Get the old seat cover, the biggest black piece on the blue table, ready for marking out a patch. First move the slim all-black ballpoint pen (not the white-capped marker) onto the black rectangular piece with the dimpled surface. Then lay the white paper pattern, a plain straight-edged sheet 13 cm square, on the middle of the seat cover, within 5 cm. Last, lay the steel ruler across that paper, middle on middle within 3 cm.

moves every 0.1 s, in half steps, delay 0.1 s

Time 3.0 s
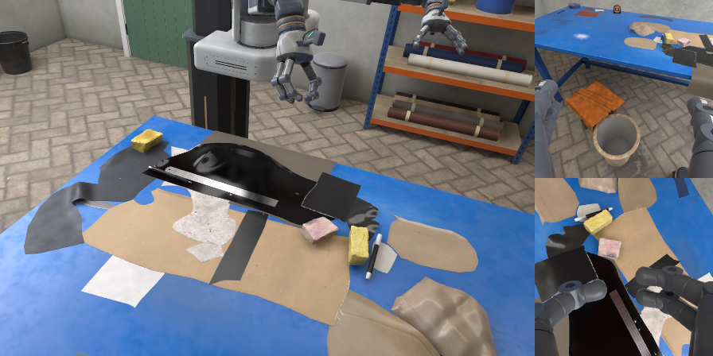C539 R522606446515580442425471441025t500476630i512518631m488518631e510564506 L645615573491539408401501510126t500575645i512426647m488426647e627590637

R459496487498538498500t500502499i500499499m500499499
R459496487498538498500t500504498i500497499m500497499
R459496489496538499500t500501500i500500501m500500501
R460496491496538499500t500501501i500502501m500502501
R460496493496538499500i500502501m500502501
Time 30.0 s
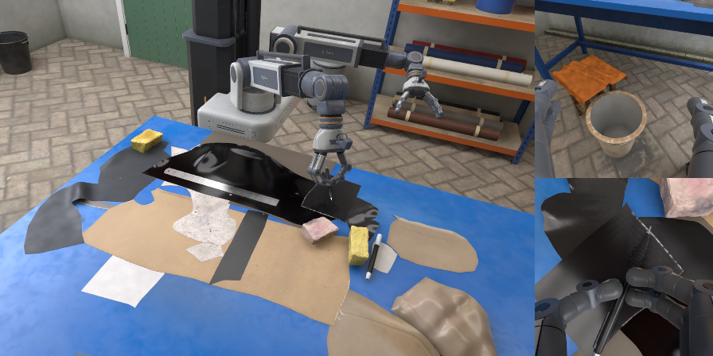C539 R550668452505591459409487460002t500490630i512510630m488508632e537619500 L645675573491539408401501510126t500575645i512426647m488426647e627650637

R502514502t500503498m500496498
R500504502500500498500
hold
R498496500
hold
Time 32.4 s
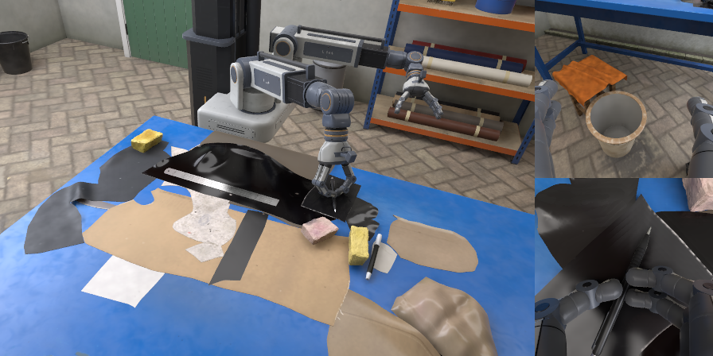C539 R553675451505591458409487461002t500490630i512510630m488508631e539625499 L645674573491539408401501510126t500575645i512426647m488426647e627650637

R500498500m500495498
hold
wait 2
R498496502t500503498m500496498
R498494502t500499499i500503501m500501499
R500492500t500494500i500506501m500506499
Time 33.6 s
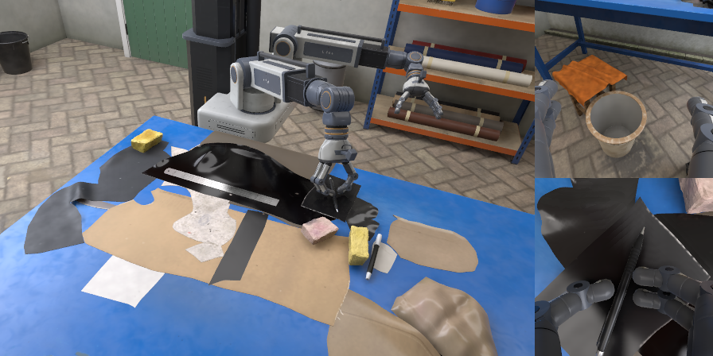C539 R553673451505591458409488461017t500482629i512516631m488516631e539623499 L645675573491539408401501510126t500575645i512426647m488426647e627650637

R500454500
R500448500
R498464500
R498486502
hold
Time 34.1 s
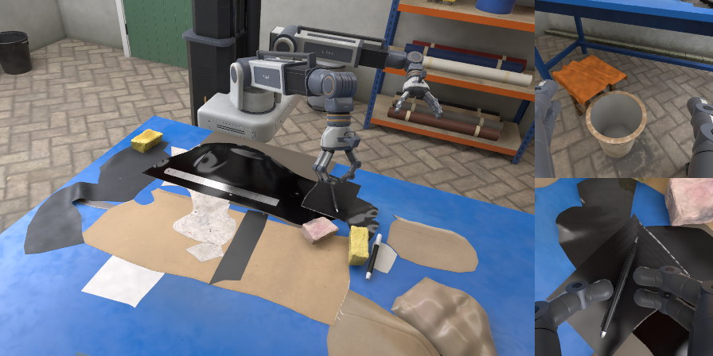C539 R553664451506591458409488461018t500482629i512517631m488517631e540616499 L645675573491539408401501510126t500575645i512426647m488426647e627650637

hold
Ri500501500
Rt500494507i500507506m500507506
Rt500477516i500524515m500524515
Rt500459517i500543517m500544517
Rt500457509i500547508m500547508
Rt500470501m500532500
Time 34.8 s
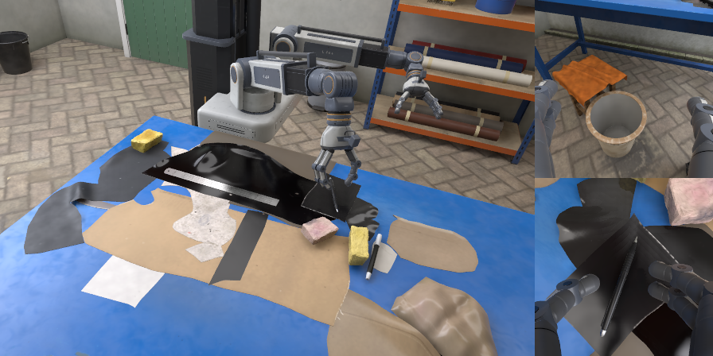C539 R553664451505591458409488461065t500459645i512541646m488541646e540616499 L645675573491539408401501510126t500575645i512426647m488426647e627650637

Rt500482497i500516497m500516497
Ri500506499m500506499
hold
hold
R493486497498500500500t500505500i500495500m500495500
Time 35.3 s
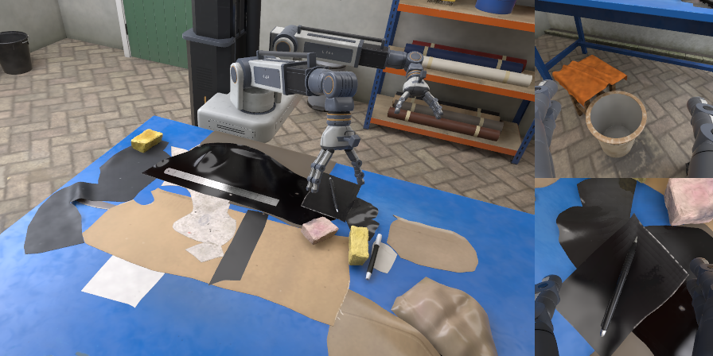C539 R553664451505591458409488461126t500426646i512574646m488574647e540616499 L645675573491539408401501510126t500575645i512426647m488426647e627650637

R484476491
R461470479493502497500t500505500i500496500m500496500
R439468467487502494500t500504500i500496500m500496500
R419470456483502495500t500501500i500499500m500499500
R409474450483502495500t500506502i500494501m500495501
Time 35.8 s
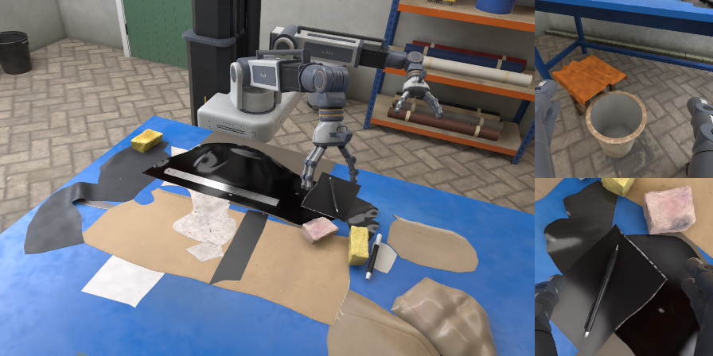C539 R545659447507588454408487463119t500432646i512568647m488568647e533613498 L645675573491539408401501510126t500575645i512426647m488426647e627650637

R403480447482502493500t500501500i500498500m500498500
R403482447480502493500t500505501i500495501m500496501
R403486447480502493500t500499499i500501499m500500499
R404488445480502493500t500504501i500497501m500497501
R402490445480502493500t500497499i500502499m500502499
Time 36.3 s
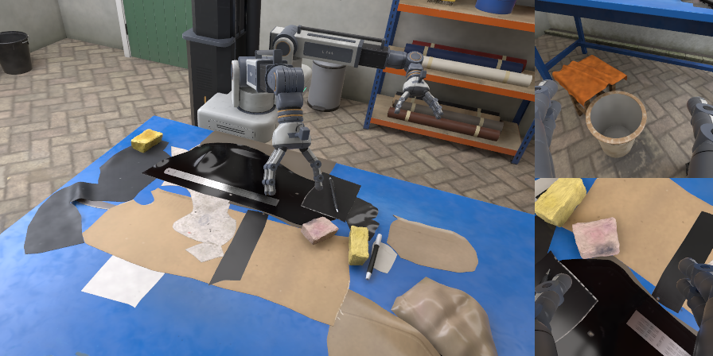C539 R521654433511580440407487466110t500436647i512563647m488564648e511613493 L645675573491539408401501510126t500575645i512426647m488426647e627650637

R405492447480502493500t500498499m500501499
R403496447480502493500m500502499
R403496447480502493500
R403496447480502493500
R405498447480502493500
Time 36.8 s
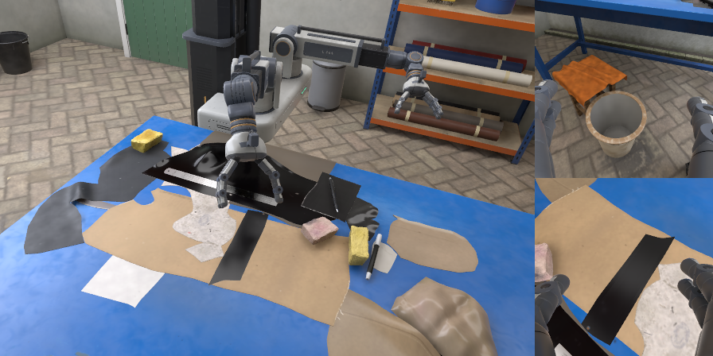C539 R496652418515568428406488469113t500434646i512565647m488565647e489618486 L645675573491539408401501510126t500575645i512426647m488426647e627650637

R404500445480502493500
R402502445480502493500
R403504447480502493500
R403506447480502493500
R405508447482504493500
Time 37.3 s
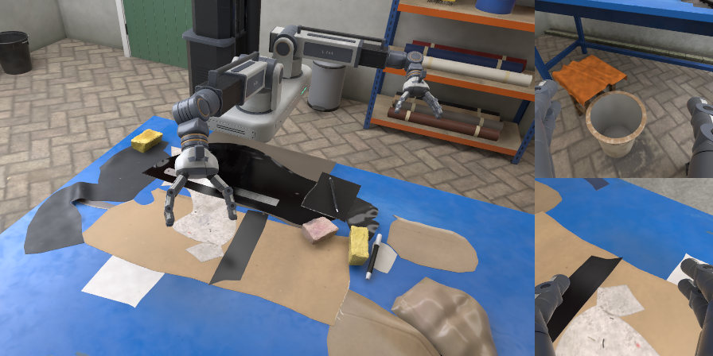C539 R471653403518554417405489472114t500434646i512565647m488565647e467625477 L645674573491539408401501510126t500575645i512426647m488426647e627650637

R405510447482504493500
R405514447480502493500
R407522448480502493500
R416528453482502493500
R429532460485502495500
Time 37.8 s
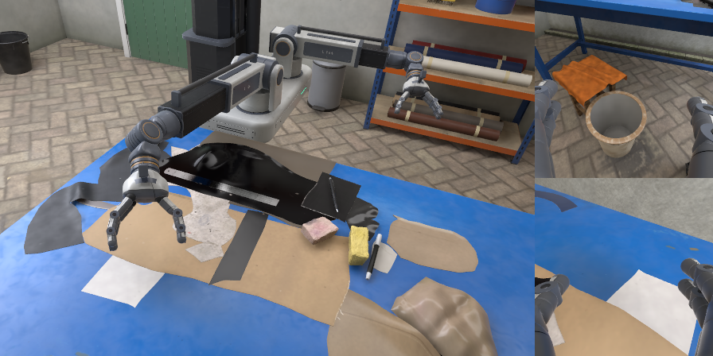C539 R446657388519538410403491476114t500434646i512565647m488565647e445635466 L645674573491539408401501510126t500575645i512426647m488426647e627650637

R455532476
R478526490496502499500
R493512497
hold
hold
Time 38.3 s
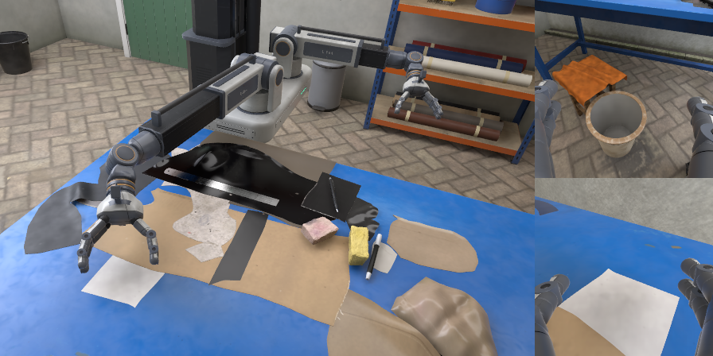C539 R435664382519531407403492477114t500434646i512565647m488565647e435645461 L645674573491539408401501510126t500575645i512426647m488426647e627650637

hold
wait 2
R503496504
hold
R502496502
hold
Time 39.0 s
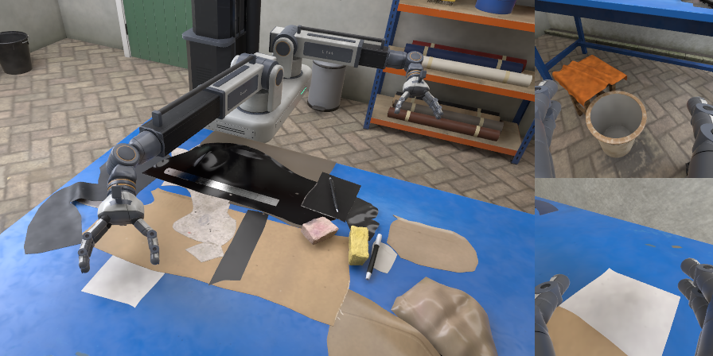C539 R435664382519531407403492477114t500434646i512565647m488565647e435645462 L645674573491539408401501510126t500575645i512426647m488426647e627650637

hold
R500498502t500502500i500499500
R500500502t500505501i500497501m500497501
R502504502t500501500i500498500m500498500
R502506502t500503501i500498501
R503508504t500506501i500496501m500496501
R503506504t500499500i500501500m500500499
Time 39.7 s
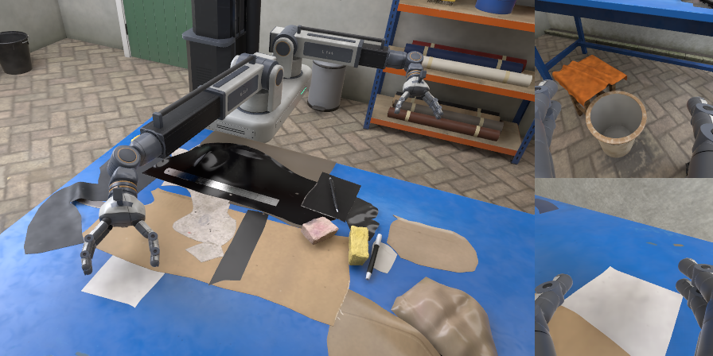C539 R436666382519531407403492477108t500438646i512562647m488563647e436646462 L645674573491539408401501510126t500575645i512426647m488426647e627650637

R503506504t500497499i500501499
R502506502m500502499
R502506502t500498499m500501500
R502506502
R501506504
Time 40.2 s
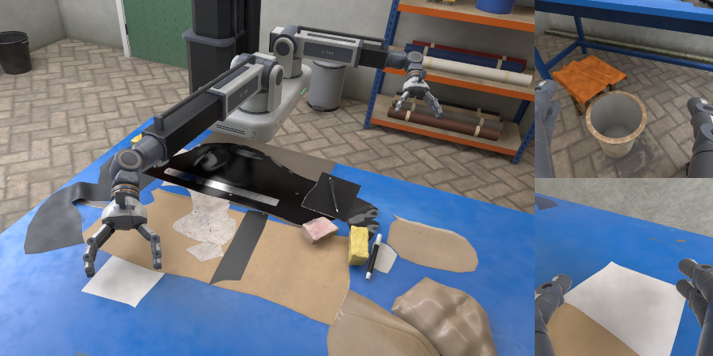C539 R437668383519531407403492477109t500436646i512563647m488563646e436648462 L645674573491539408401501510126t500575645i512426647m488426647e627650637

R500506502
R500506502
R500506502
R500506502
R500506500500500498500
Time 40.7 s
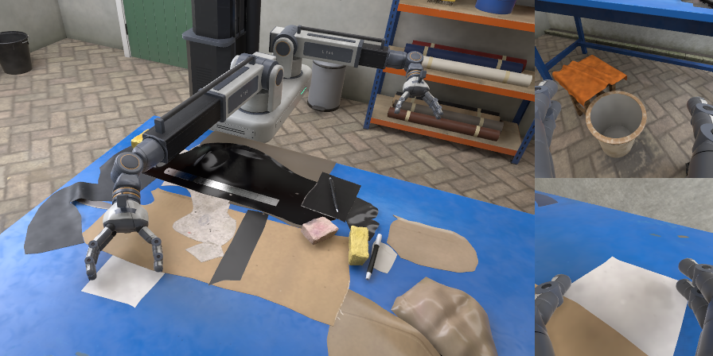C539 R437671383519531407403492477110t500436645i512563646m488563646e437650462 L645674573491539408401501510126t500575645i512426647m488426647e627650637

R500506500
R498506502
R498506502
R500506502
R500506502
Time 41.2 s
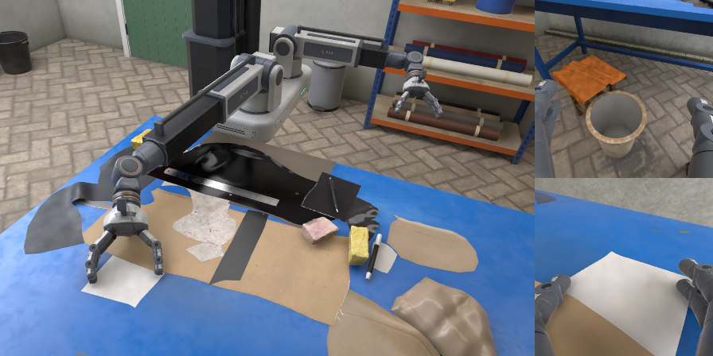C539 R436673383519531407403492477110t500436645i512563646m488563646e436652462 L645674573491539408401501510126t500575645i512426647m488426647e627650637

R500496502
hold
R500498500
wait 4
R500500500
R500502498
R499504494500502500500
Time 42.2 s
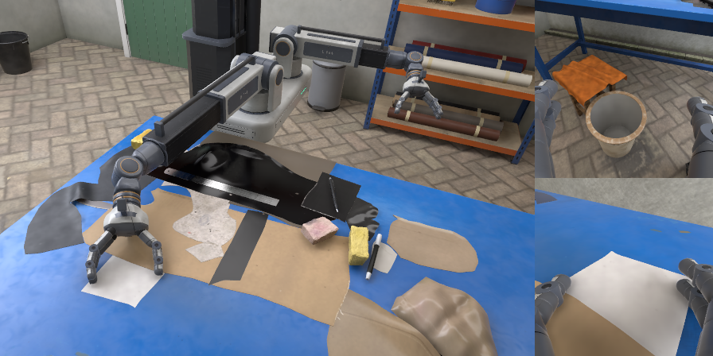C539 R437673383519531407403492477110t500436645i512563646m488563646e436653462 L645674573491539408401501510126t500575645i512426647m488426647e627650637

R496504489500506500500
R494504481500508500500
R491504475500510500500
R491506471502512500500
R491506471502512500500t500500501
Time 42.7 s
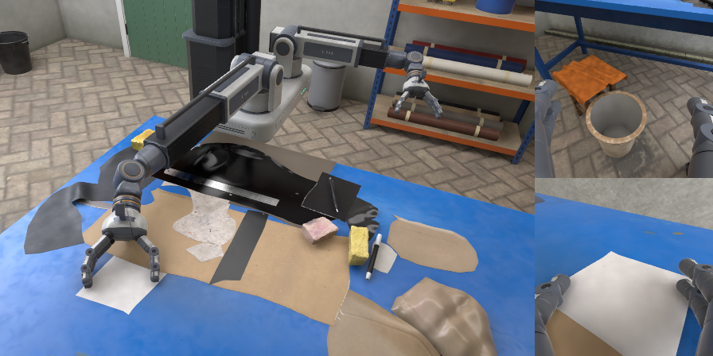C539 R435673379513530406402492483110t500436645i512563646m488563646e438653459 L645674573491539408401501510126t500575645i512426647m488426647e627650637

R493506475500510500500m500500501
R494506481500508500500
R495506487
R496506491500504500500
hold
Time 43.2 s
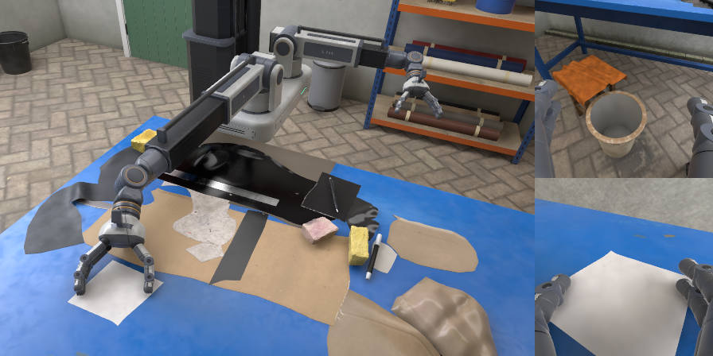C539 R433673374507531405401492490110t500436646i512563646m488563647e440653455 L645675573491539408401501510126t500575645i512426647m488426647e627650637

hold
Rt500502499i500497500m500500499
R500506498500498502500t500511499i500489500m500491499
R500506498501498504500t500512500i500488500m500489500
Rt500511500i500488500m500487500
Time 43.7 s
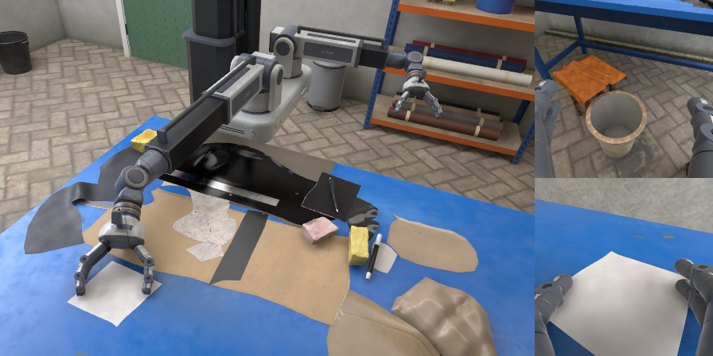C539 R433673373507530405401491490100t500440645i512556646m488560646e440653454 L645674573491539408401501510126t500575645i512426647m488426647e627650637

R500506500501500506500t500508500i500495500m500487500
R500506500501498506500t500507500i500495500m500494500
R498506500501498506500t500507500m500494500
R496508501499498506500t500502501i500494500m500495500
Rt500515501i500485500m500484500
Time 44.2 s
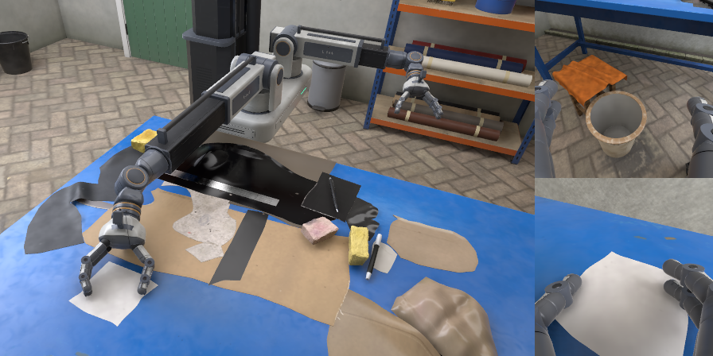C539 R434673373507530405401488489082t500448645i512546646m488548646e440653454 L645674573491539408401501510126t500575645i512426647m488426647e627650637

R498508500501500506500t500527498i500477497m500477498
Rm500480498
Ri500487498m500484498
Rt500506499i500491500m500485499
R502506502t500485502i500517503m500509501
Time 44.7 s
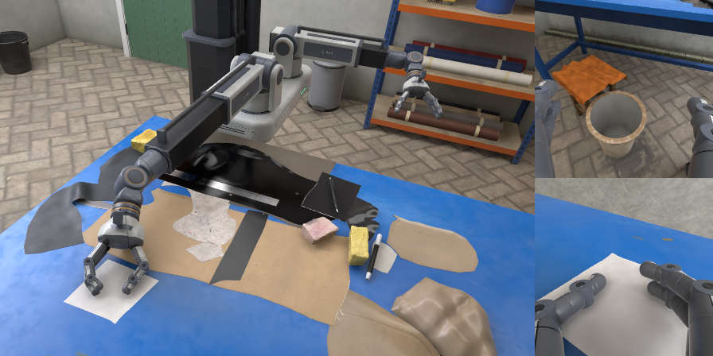C539 R433673373506530405402485489035t500474643i512522644m488531646e440653454 L645674573491539408401501510126t500575645i512426647m488426647e627650637

Rt500479502i500524503m500519501
Rm500522500
Rt500486500m500519499
R502508500t500488500m500505499
Rt500489500m500497500
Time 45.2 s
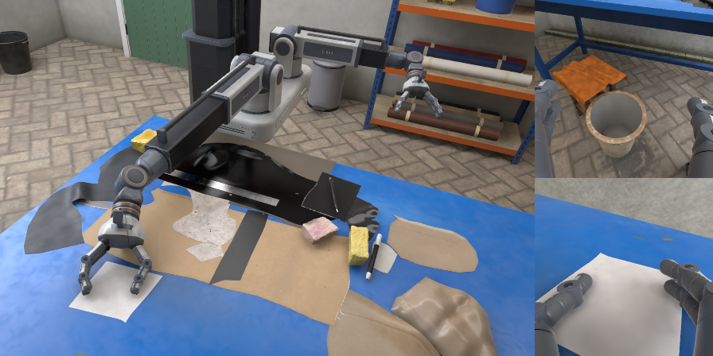C539 R433673373506530405402486489073t500458645i512544647m488551646e440653454 L645674573491539408401501510126t500575645i512426647m488426647e627650637

Rt500490500m500494500
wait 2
Rt500494500
hold
R504508499502500500500
R500500500500500500500m500500501
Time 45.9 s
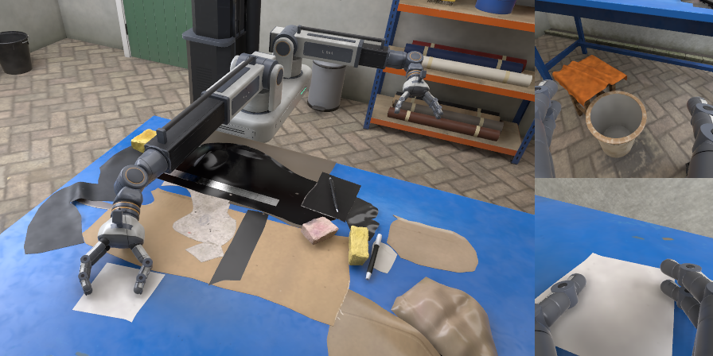C539 R433673373506530405401487490076t500452645i512545647m488546646e440653454 L645674573491539408401501510126t500575645i512426647m488426647e627650637

Rt500496501
Rt500497500
Rt500499500
Rt500501500
hold
R502502500502502502500t500502500
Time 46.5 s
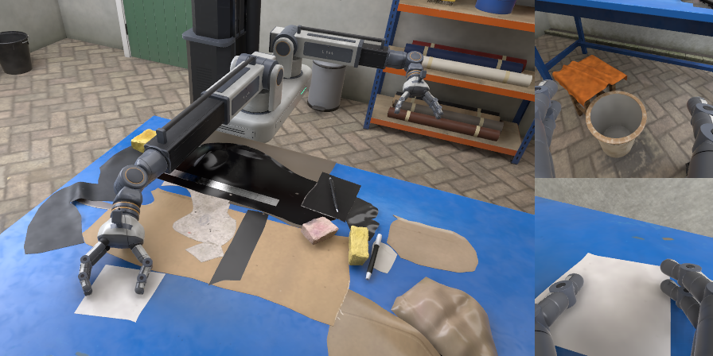C539 R433673373506530405401488490079t500450646i512545647m488546647e439653454 L645674573491539408401501510126t500575645i512426647m488426647e627650637

R504504499502506502500t500502500
R502504500500512502500t500503500
R502504502500520502500
R502506502500530502500t500502500
R502506500500536502500t500502500m500499500
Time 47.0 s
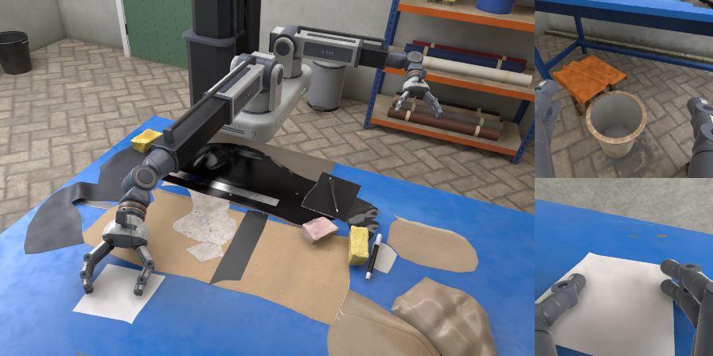C539 R433673374496531405401488500076t500452645i512545647m488546647e444653455 L645674573491539408401501510126t500575645i512426647m488426647e627650637

R504504499500536502500t500502500
R504504497500534502500
R502504498500526502500
R500504500500518502500
Rm500498499
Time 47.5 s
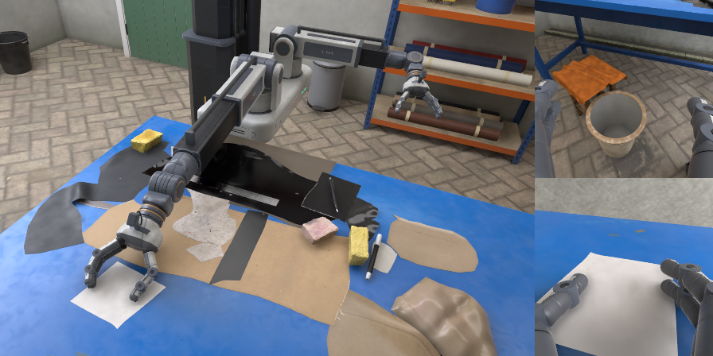C539 R433673373471531410404488527074t500454645i512545647m488546647e458653453 L645675573491539408401501510126t500575645i512426647m488426647e627650637

R500504500
hold
hold
R500492500500498500500t500494500i500506499m500505500
R500480500502494500500t500484500i500514499m500515500
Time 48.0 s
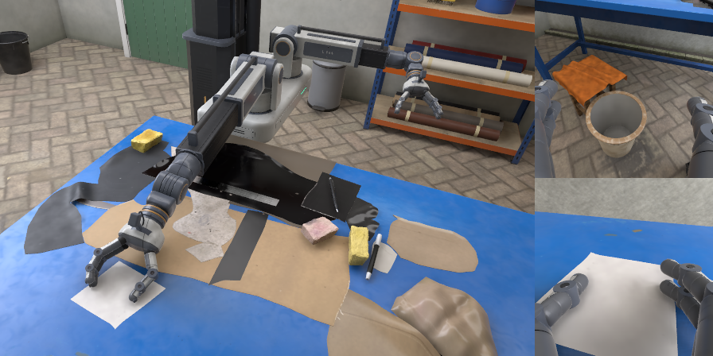C539 R433673374469531410405488529074t500454645i512545647m488545646e460653452 L645674573491539408401501510126t500575645i512426647m488426647e627650637

R500472502502484500500t500473499i500520500m500523500
R500470502500474500500t500476500i500523500m500519501
R500476502500466498500t500487500i500516500
R504482501499462496500t500496500m500507500
R506488501497460496500
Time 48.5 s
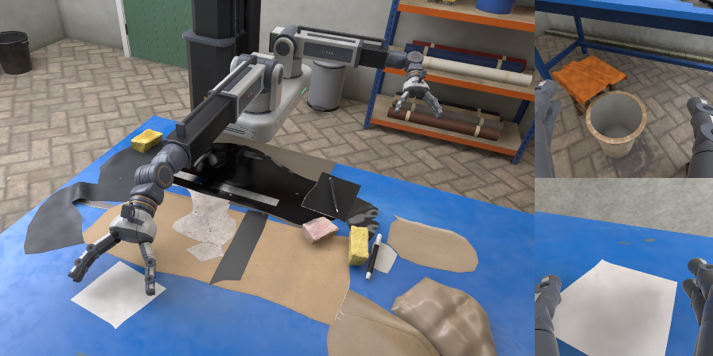C539 R434668373488532406401489509126t500425646i512573647m488570647e452648454 L645674573491539408401501510126t500575645i512426647m488426647e627650637

R506492501498464498500
R504494501498472498500m500501500
R500494502500482498500
hold
hold
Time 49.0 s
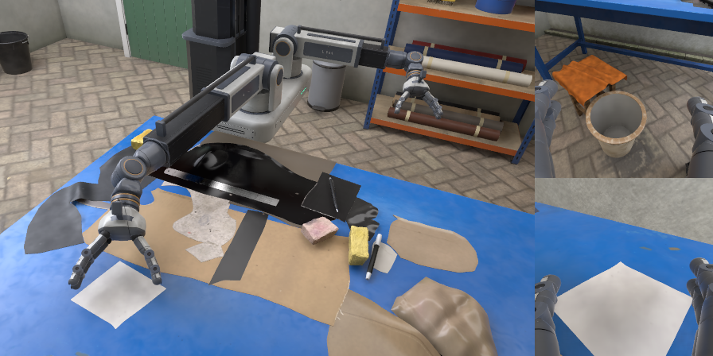C539 R436667373512531406402491485126t500425645i512574647m488574647e439647454 L645674573491539408401501510126t500575645i512426647m488426647e627650637

R500498502
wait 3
R500498500m500499500
R500502500500498500500
R502506502
R500506502
R500506502500498500500
